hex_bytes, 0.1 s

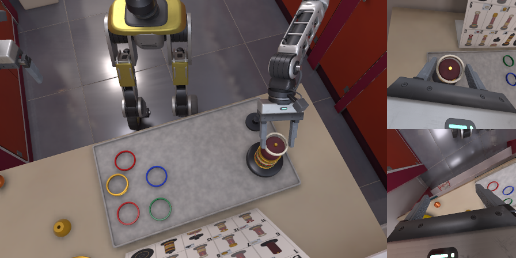R -452 647 417, 0 100 0, 100 0 4, 110. L 238 754 283, 3 71 -71, -100 0 -5, 67. Base. Camera 1738, 1 92 39, 100 -1 0

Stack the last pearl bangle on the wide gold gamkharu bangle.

8008008008008008000007998008668008008006E7800800800
